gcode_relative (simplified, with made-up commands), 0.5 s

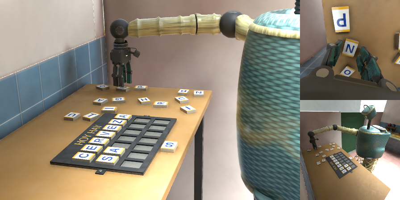R 890 -182 39, 0 0 -100, -19 98 0, 52. Base. Camera -321 1038 508, 62 -72 -31, -76 -65 -3

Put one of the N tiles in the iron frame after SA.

G91 G1 X-0.7 Y-0.6 Z-17.0 A0.0 B0.0 C-0.3 S33.0
